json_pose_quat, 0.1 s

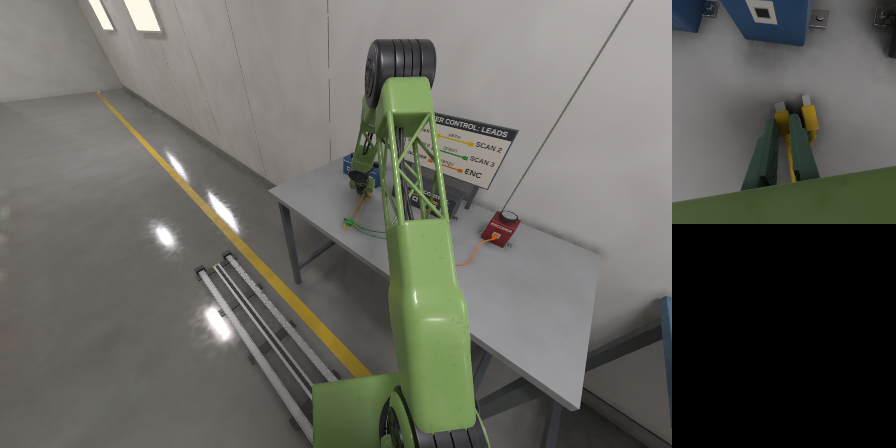R 965 -74 7, 46 -23 -86, -44 -90 0, 15. Base. Head -7 41. Camera 23 184 654, 75 -9 -66, -12 -99 0
{"arm": {"position": [0.965, -0.074, 0.007], "rotation": [0.061, 0.939, -0.220, 0.258], "gripper": 0.015}, "base": [0.000, 0.000, 0.000], "head": [-0.121, 0.721]}

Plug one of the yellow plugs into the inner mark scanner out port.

{"arm": {"position": [0.965, -0.074, 0.005], "rotation": [0.061, 0.939, -0.220, 0.257], "gripper": 0.008}}
